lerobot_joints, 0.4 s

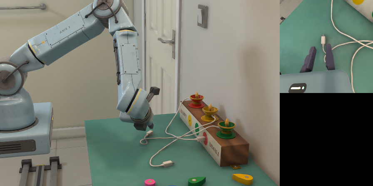R joints 2 55 -46 116 58 100 -11, 513 -143 54, 39 61 -69, 84 -54 0, 28. Torso joints 523. Camera 277 -1261 533, 17 94 -31, 98 -18 -1
{"j1.pos": 1.7, "j2.pos": 55.5, "j3.pos": -45.8, "j4.pos": 115.6, "j5.pos": 57.6, "j6.pos": 99.8, "j7.pos": -11.2, "grip.pos": 39, "t1.pos": 523.1}

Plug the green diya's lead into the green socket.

{"j1.pos": -1.3, "j2.pos": 56.8, "j3.pos": -46.6, "j4.pos": 118.8, "j5.pos": 65.5, "j6.pos": 98.5, "j7.pos": -9.3, "grip.pos": 39, "t1.pos": 523.0}
